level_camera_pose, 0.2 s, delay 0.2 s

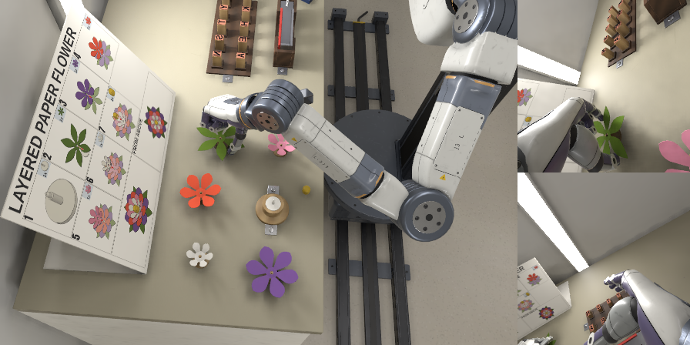R 44 596 832, -41 61 -68, -73 22 64, 96, tips 15 -12 123, 21 106 124, 4 106 125, -13 107 122, -28 104 102. L -48 826 517, -28 94 -19, 59 1 -81, 42, tips 15 -8 125, 15 -86 126, 6 -44 74, -10 -40 66, -21 -39 59. Camera 856, 3 89 46, 100 -4 0
R511649458459561432427522564096t500500500i500500500m500500500r500500500l500500500 L488706379472594481559501419042t500500500i500500500m500500500r500500500l500500500

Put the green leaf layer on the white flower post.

L488706379472594481559501419037t500496500i500503500r499500500
